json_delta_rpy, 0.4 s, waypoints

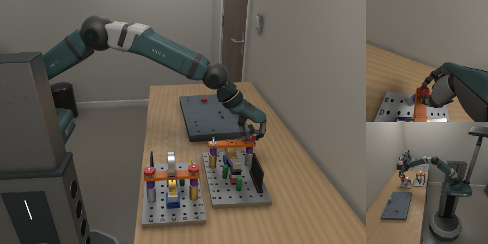R -107 -723 127, 13 -6 -99, -43 -90 0, 10, tips 6 29 124, 21 63 125, 6 44 72. Base. Camera -880 -467 596, 88 -5 -46, -6 -100 -2

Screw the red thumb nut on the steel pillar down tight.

{"arm": {"position": {"x": -1.1, "y": 0.5, "z": 0.4}, "rotation": {"roll": 0.0, "pitch": 0.0, "yaw": -0.2}, "grip": 0.16, "thumb": {"thumb_x": 11.1, "thumb_y": -5.8, "thumb_z": -0.1}, "index": {"index_x": -6.1, "index_y": 6.6, "index_z": 0.0}, "middle": {"middle_x": 0.0, "middle_y": 0.0, "middle_z": -0.5}}, "base": {"forward": 0.1, "left": 0.0, "turn_left": 0.0}}
